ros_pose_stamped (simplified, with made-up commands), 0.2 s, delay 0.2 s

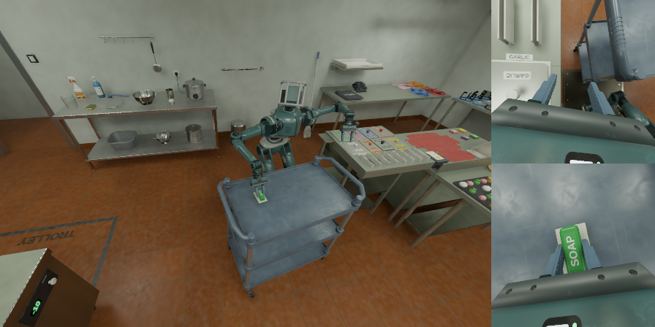R 482 -563 876, 49 -8 -87, -17 -99 0, 34. L 446 296 1024, 43 -25 -87, -50 -87 0, 61. Base. Camera 1168 -1115 1882, -65 40 -64, 51 86 3
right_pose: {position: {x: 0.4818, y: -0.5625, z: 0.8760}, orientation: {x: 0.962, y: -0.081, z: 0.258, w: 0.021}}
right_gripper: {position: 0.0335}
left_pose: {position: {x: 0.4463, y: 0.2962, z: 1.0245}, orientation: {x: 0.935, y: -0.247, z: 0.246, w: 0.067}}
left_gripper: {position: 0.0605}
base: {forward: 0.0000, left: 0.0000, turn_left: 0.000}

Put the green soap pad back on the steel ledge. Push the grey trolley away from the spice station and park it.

right_pose: {position: {x: 0.4943, y: -0.4846, z: 0.8719}, orientation: {x: 0.962, y: -0.082, z: 0.261, w: 0.017}}
right_gripper: {position: 0.0000}
left_pose: {position: {x: 0.4467, y: 0.2958, z: 1.0244}, orientation: {x: 0.935, y: -0.248, z: 0.245, w: 0.067}}
base: {forward: 0.0000, left: 0.0001, turn_left: 0.000}
